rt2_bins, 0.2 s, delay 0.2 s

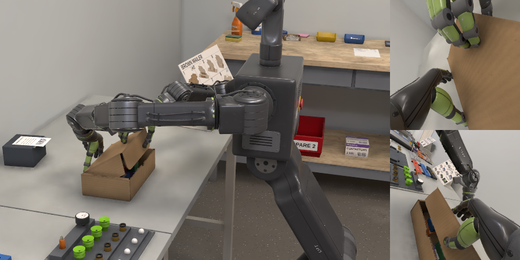R 450 -11 990, 28 28 -92, 64 66 40, 62, tips 16 7 124, 20 84 125, 4 83 125, -12 78 122, -27 80 109. L 587 25 914, 12 1 -99, -6 100 1, 96, tips 15 12 123, 21 -105 124, 4 -106 125, -12 -107 122, -28 -104 102. Base. Camera -168 1599 1704, 23 -90 -36, -97 -25 1

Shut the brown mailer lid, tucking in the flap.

0 128 128 128 128 128 128 96 128 128 128 128 128 128 128 128 128 128 128 128 128 128 128 128 128 128 128 128 128 0 128 128 128 127 132 130 128 128 128 128 128 128 128 128 128 128 128 128
